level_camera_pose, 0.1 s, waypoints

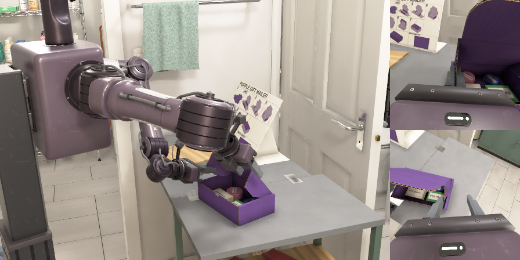R 139 529 1175, 49 77 42, 75 -13 -65, 58. L 35 613 1396, 82 25 52, 53 0 -85, 2. Base. Camera 716, -1 32 95, 100 4 0
R535632544549577542575487435058 L509653599582525552553500415002 B500500500

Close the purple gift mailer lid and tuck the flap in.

R538624544540582540586481453058 L509653599582525552554500416000 B499499500
